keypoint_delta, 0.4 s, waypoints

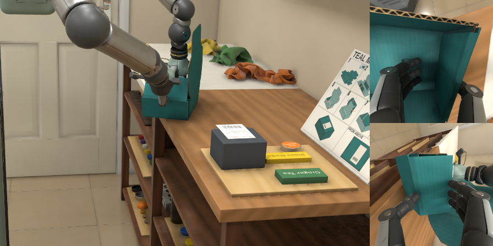R -31 501 1836, 15 46 88, 8 -89 45, 58, tips 0 -34 144, 23 42 147, 0 42 147, -23 45 147. L 6 583 2059, 3 99 17, 15 -17 97, 45, tips 0 35 145, 23 -29 147, 0 -29 147, -23 -29 147. Base. Camera 1489, 2 32 95, 100 -5 0

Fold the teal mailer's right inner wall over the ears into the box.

R504491522492529465497553485t500501501i500497500m500497500r500498500 L500502499500501496501499505t500497500i500499500m500499500r500499500
